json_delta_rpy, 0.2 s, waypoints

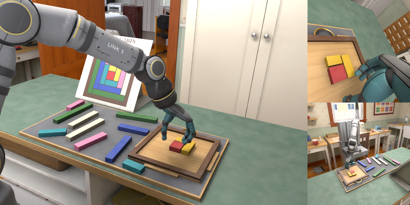R 458 -234 77, -8 12 -99, 49 -86 -14, 44, tips 12 11 105, 18 67 105, 3 67 106. Base. Camera -163 -468 466, 82 41 -39, 45 -89 4

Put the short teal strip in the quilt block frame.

{"arm": {"position": {"x": -41.9, "y": 30.3, "z": -1.8}, "rotation": {"roll": -3.9, "pitch": -2.7, "yaw": 21.1}, "grip": 0.55, "thumb": {"thumb_x": 0.1, "thumb_y": -0.1, "thumb_z": 0.0}, "index": {"index_x": 0.0, "index_y": 0.1, "index_z": 0.0}, "middle": {"middle_x": 0.0, "middle_y": 0.1, "middle_z": 0.0}}, "base": {"forward": 0.1, "left": 0.0, "turn_left": 0.0}}
